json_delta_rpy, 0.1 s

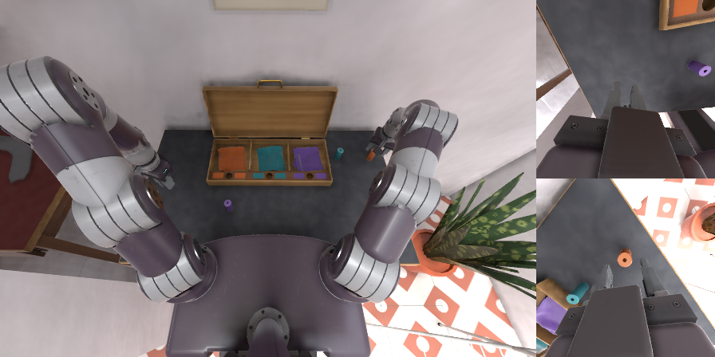R 555 -467 880, 20 -12 -97, -49 -87 0, 52. L 352 354 952, -1 0 -100, -35 -94 0, 19. Base. Head 0 60. Camera 10 0 1577, 50 0 -87, 0 -100 0

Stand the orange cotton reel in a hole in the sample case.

{"right": {"position": {"x": 2.9, "y": -1.3, "z": -7.1}}}
